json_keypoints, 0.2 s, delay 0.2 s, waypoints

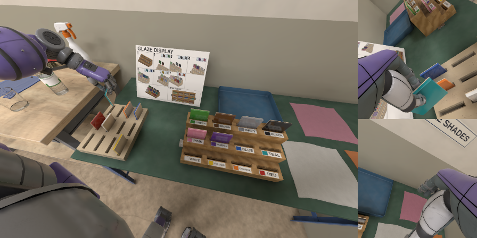R 502 -288 542, 0 0 -100, 100 0 0, 96, tips 15 -12 123, 21 106 124, 4 106 125, -13 107 122. L 378 533 185, 13 9 -99, -41 91 3, 3, tips 16 -37 124, 20 -55 126, 4 -54 125, -12 -51 121. Base. Head 28 52. Camera 138 35 542, 54 29 -79, 47 -88 0
{"right": {"points": [501.5, -287.8, 661.5, 443.6, -287.7, 541.5, 559.6, -287.7, 541.6], "thumb": [14.9, -12.0, 123.1], "index": [21.1, 105.6, 124.2], "middle": [3.9, 106.3, 125.3], "ring": [-12.6, 106.7, 121.6]}, "left": {"points": [361.5, 522.0, 303.6, 372.9, 543.4, 185.6, 382.2, 522.9, 184.9], "thumb": [15.8, -36.9, 124.0], "index": [19.7, -55.2, 126.0], "middle": [3.7, -53.7, 125.0], "ring": [-12.3, -51.0, 121.0]}, "base": [0.0, 0.0, 0.000], "head": [0.487, 0.908]}

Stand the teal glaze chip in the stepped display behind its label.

{"right": {"points": [501.5, -288.3, 661.7, 443.6, -288.4, 541.7, 559.6, -288.4, 541.7]}, "left": {"points": [370.5, 433.9, 333.0, 383.5, 457.1, 215.6, 393.5, 439.7, 214.9], "thumb": [17.0, -57.4, 116.0], "index": [19.6, -40.8, 120.3], "middle": [3.9, -50.5, 123.8], "ring": [-12.2, -48.4, 119.7]}, "base": [0.1, 0.0, 0.000], "head": [0.485, 0.908]}
